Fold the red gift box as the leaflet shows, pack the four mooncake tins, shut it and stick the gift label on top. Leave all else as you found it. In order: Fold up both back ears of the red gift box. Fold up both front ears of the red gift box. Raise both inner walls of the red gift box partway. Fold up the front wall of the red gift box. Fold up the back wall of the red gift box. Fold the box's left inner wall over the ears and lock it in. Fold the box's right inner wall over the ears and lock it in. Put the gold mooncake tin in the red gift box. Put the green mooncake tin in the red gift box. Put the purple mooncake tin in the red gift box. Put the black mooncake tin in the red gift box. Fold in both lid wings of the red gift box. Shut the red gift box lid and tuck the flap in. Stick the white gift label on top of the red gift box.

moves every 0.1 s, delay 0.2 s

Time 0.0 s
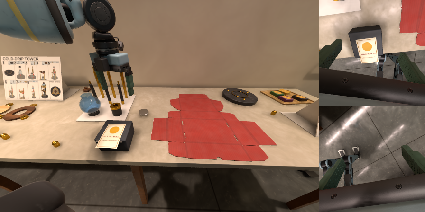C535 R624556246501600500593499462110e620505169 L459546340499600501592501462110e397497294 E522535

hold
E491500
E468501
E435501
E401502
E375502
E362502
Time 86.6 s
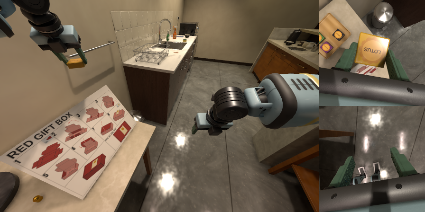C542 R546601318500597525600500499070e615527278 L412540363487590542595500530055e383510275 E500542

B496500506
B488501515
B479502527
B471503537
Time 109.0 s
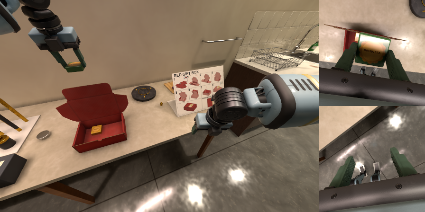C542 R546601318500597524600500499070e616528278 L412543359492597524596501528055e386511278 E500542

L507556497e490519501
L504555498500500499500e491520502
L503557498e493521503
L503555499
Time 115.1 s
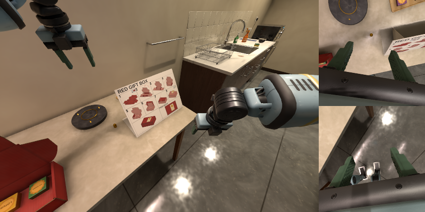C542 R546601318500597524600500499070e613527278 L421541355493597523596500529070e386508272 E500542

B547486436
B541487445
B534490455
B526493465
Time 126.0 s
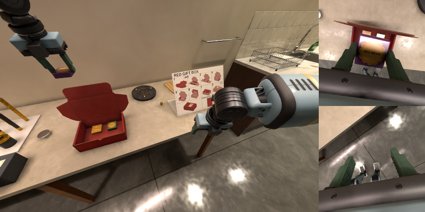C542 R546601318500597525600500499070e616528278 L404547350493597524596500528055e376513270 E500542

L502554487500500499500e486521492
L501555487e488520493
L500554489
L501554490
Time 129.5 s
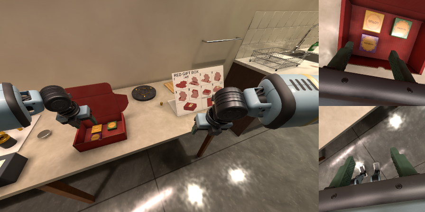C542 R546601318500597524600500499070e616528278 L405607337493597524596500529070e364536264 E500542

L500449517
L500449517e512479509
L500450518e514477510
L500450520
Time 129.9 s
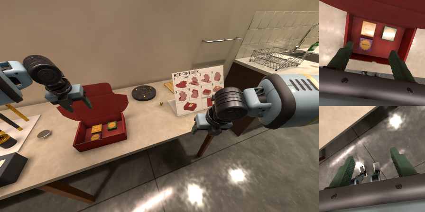C542 R546601318500597524600500499070e615528278 L405587343493597523596500529070e367530266 E500542

L500452523
L500458529500500501500
L500466531
L501481512
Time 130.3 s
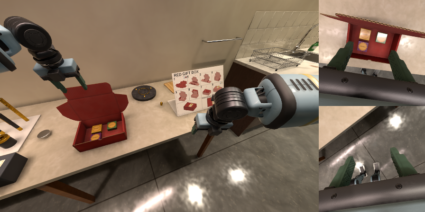C542 R546601318500597525600500499070e615527278 L405563352494597523596499529070e374521271 E500542

L500495489e493497491
L498500484e489498488
hold
hold
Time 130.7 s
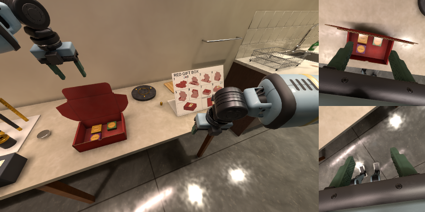C542 R546601318500597524600500499070e615527278 L405554356493597523596500529070e379517275 E500542

hold
hold
hold
B502500498
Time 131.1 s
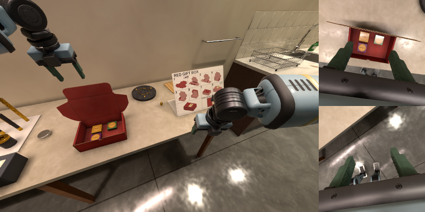C542 R546602318500597524600500499070e615528278 L405554355493597523596500529070e378517274 E500542

B506500490
B513499480
B521498469
B528498459
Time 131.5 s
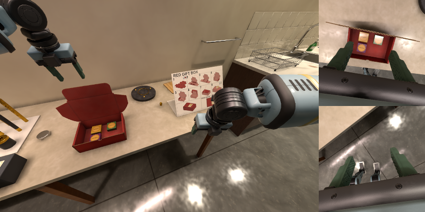C542 R546601319500597525600500499070e616528279 L405554355493597523596500529070e378517275 E500542

B534498449
B539497441
B543496435
B547495429
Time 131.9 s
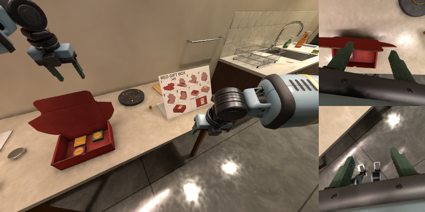C542 R546601318500597525600500499070e617528278 L405554355493597523596500529070e379517279 E500542

B550494425
B553494421
B553494420
B553494419
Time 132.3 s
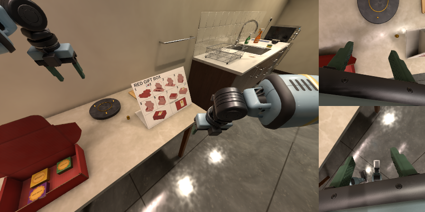C542 R547601318500597525600500499070e616528278 L405554355493597523596500529070e378517274 E500542

B552494421
B550494424
B548495428
B544495434
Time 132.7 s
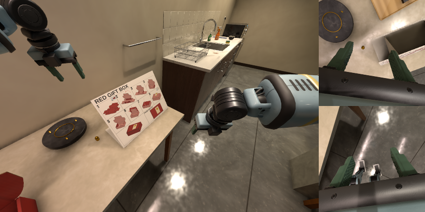C542 R546601318500597524600500499070e616528278 L405554355493597523596500529070e378517274 E500542

B539496441
B533497449
B528498458
B521499468
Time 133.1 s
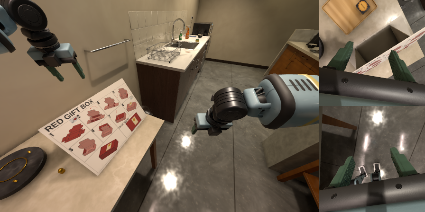C542 R546602318500597524600500499070e616528278 L405554355493597523596500529070e378517273 E500542

B514499478
B507500488
hold
hold
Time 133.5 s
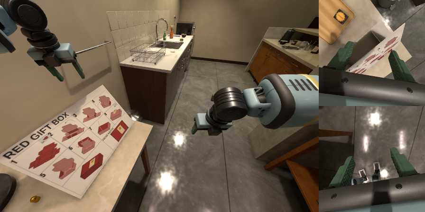C542 R546602318500597524600500499070e615528278 L405554355493597523596500529070e378517273 E500542

hold
hold
hold
hold
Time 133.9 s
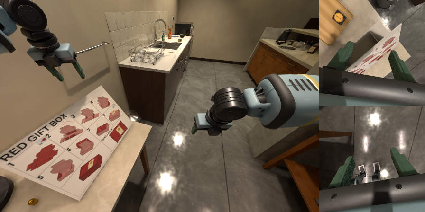C542 R546601318500597525600500499070e616528279 L405554355493597523596500529070e378517274 E500542

hold
L498503499
L487517498501504500500
L475533496502508500500
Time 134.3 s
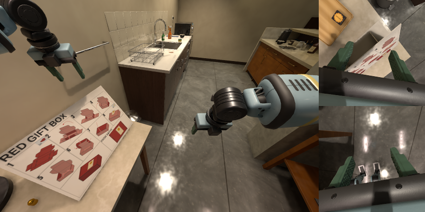C542 R546602318500597524600500499070e615528278 L405554355493597523596500529070e378517274 E500542

L468541495502509500500
L467542494502509500500
L468542494502509500500e481520481
L469541494502509500500e483518481
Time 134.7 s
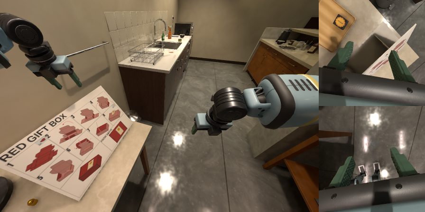C542 R546602318500597524600500499070e616528278 L396566354495597526598500521070e371524269 E500542

L469541495502509500500e486519482
L468542495502509500500e487520483
L468540495503509500500e489518485
L469542494502509500500e491517487
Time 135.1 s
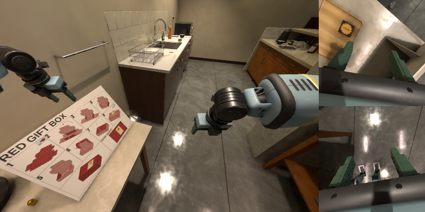C542 R546601318500597524600500499070e615528278 L384581352498596528600500509070e363533262 E500542

L469540495502509500500
L468542495502509500500
L468541495503509500500
L471538494503508500500
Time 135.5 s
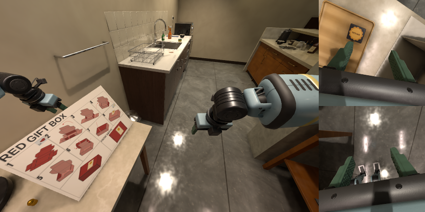C542 R546601318500597524600500499070e615528278 L369601349503595531600500493070e359540256 E500542

L482523496502505500500
L493508499
hold
hold
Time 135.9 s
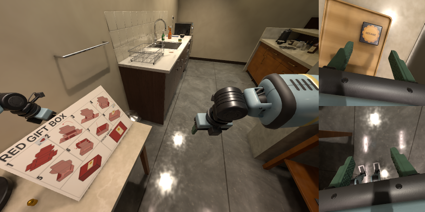C542 R546601318500597524600500499070e616527278 L358616347507594534598500482070e358546254 E500542

hold
hold
L501519507
L502537514e512509525
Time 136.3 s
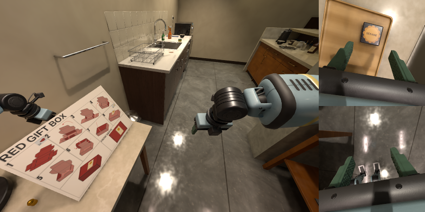C542 R546601318500597524600500499070e616527278 L357616347507594534598500482070e358546254 E500542

L503542516e514514527
L502534514500501500500e513515522
L502529509
L501520508
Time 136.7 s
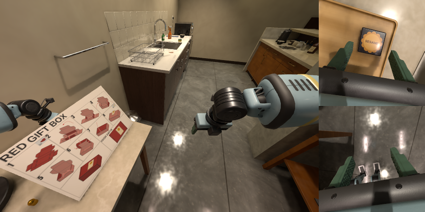C542 R546602318500597524600500499070e615527278 L358630352507594534598499482070e362550261 E500542

L501512505
hold
hold
hold
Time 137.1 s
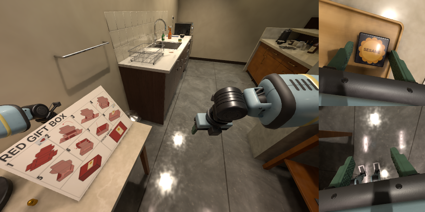C542 R546601318500597524600500499070e615527278 L359638355507594533598499481070e366555267 E500542

L499500499500500501479
hold
L500500500
hold
hold
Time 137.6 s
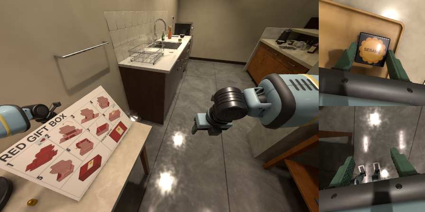C542 R546601318500597524600500499070e615528278 L359638355506594534598500481056e366555267 E500542

L500500500500500500493
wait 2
L500481500
L501462501
L503452502
L506452503e496478495
L510450506
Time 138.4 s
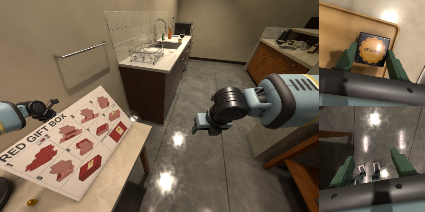C542 R546601318500597524600500499070e616527278 L359630355506594534598500481055e364551265 E500542

L513448508500499500500
L514448508
L515447509
L516448508e506479507
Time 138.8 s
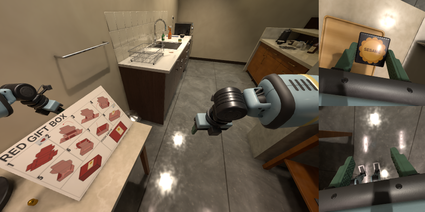C542 R546602318500597524600500499070e615528278 L363609357506594534598500482055e363543263 E500542

L517448508500499500500
L521449506
L527453504500499500500
L533458501500498500500
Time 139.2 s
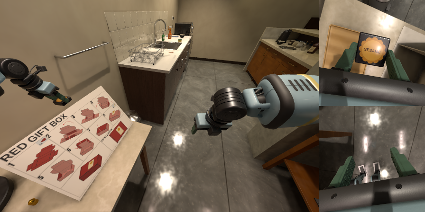C542 R546602319500597525600500499070e615528278 L369587361506594534598500483055e365535265 E500542

L539464497e508481503
L545472493499498500500e507482502
L549479490e506486501
L552487487500498499500e505488501
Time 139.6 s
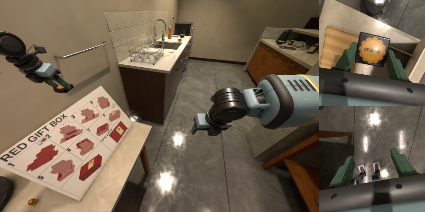C542 R546602319500597524600500499070e615528278 L383568361505594534599500485055e368527267 E500542

L552494485500498499500
L552497484500498500500
L552500484499498500500
L553500484499498499500
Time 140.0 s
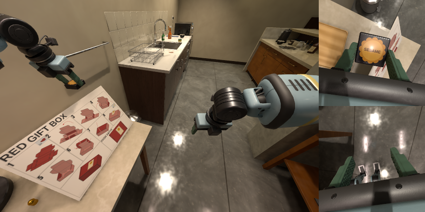C542 R546602319500597525600500499070e615528278 L405562356504594535599500488055e371522268 E500542

L553501484500497499500e515488511
L552503483500497500500e518487513
L551505482e519489514
L550510481499498500500e521490515
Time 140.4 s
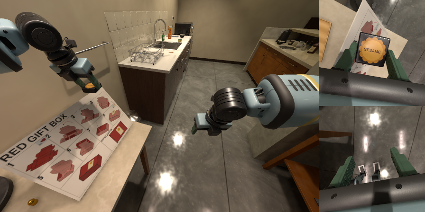C542 R546602318500597524600500499070e615528278 L427562349503594534600500492055e376518272 E500542

L548516479e522493516
L544522478500498499500e520497515
L540528477500498499500e519500515
L533535476e518504515
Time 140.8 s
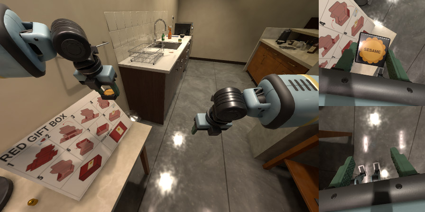C542 R546602318500597524600500499070e615528278 L446565342501594534600501495055e385513279 E500542

L528539475500499500500
L523543476
L521544476500499500500
L520546476499499500500e519516518
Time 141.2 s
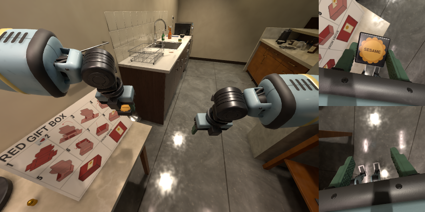C542 R546601318500597524600500499070e615528278 L463577332501594535600500497055e393514285 E500542

L518543478e521516516
L511526486e513511510
L503510494e504504503
hold
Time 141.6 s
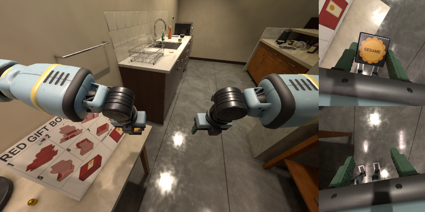C542 R546601319500597525600500499070e615528278 L473599321500594534600500499055e401521292 E500542

hold
hold
hold
L500499501
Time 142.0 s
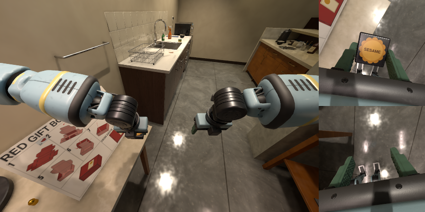C542 R546602319500597525600500499070e615528279 L474602320500594534600500499055e402523293 E500542

L500499501
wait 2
B499500501
B494502507
B483506519
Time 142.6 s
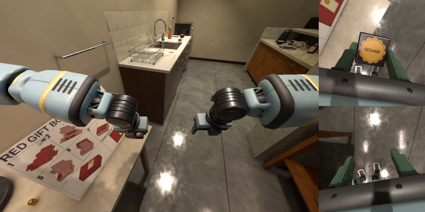C542 R546602318500597524600500499070e615528278 L474602320500594534600500499055e402522293 E500542

B470509533
B458512545
B449515555
B442516562
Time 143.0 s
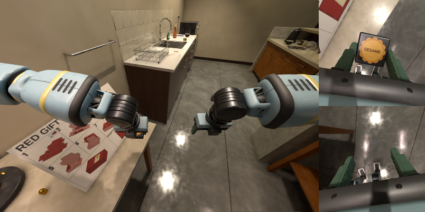C542 R546602318500597524600500499070e613527277 L473602320500594534600501499055e399522288 E500542

B439517566
B438517568
B440516566
L501499500500499500500 B444515561
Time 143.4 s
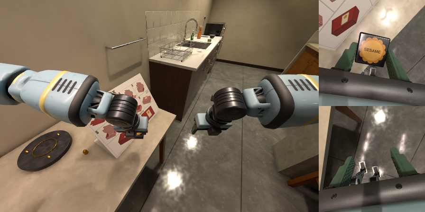C542 R546602318500597524600500499070e616528278 L474602320500594534600500499055e402522293 E500542

B451513553
B461511543
B473508531
B485505517
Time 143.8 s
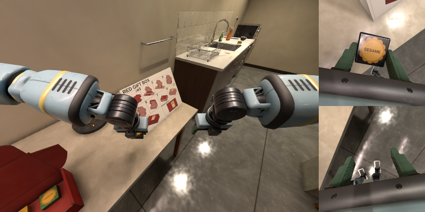C542 R547601319501597525600500499070e616528279 L474601320501594534600500499055e403523294 E500542

B495502508
B498503511
B496506523
B492509538
